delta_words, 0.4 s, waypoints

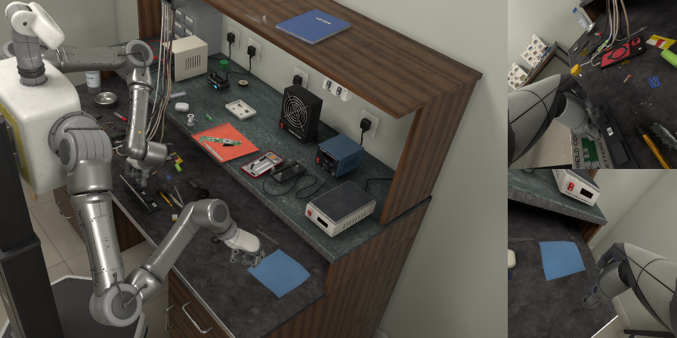R 79 1207 1025, 0 100 0, 100 0 -9, 8, tips 17 33 122, 19 68 124, 7 47 80, -11 44 71. L -318 1290 1454, -11 99 -5, 63 3 -77, 9, tips 17 -33 122, 18 -68 124, 7 -47 73, -11 -45 65. Base. Camera 1341, 5 63 77, 100 -9 0

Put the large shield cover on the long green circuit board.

R right 0 open 1t500499500i500500500m500500500r500500500 L right 23 up 53 away 3 ccw 24 tipright 7 close 9t500497499i500503499m500500500r500501500 B500500500
